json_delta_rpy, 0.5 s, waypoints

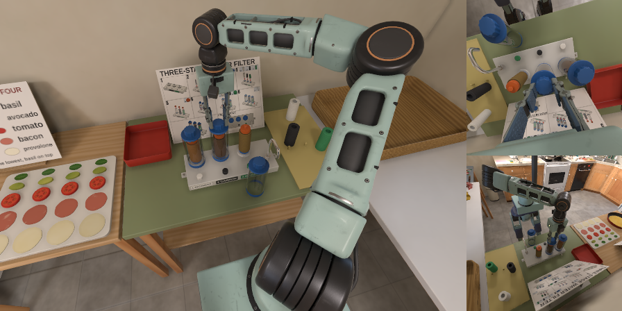R 523 22 225, -1 0 -100, -1 100 0, 36. Base. Head -15 52. Camera -6 115 714, 60 -16 -78, -26 -96 0

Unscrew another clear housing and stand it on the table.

{"arm": {"position": {"x": 0.5, "y": 0.4, "z": 4.5}, "rotation": {"roll": 0.0, "pitch": -0.1, "yaw": 28.2}, "grip": 0.19}, "base": {"forward": -0.1, "left": 0.0, "turn_left": 0.0}, "head": {"pan": 0.1, "tilt": -0.1}}
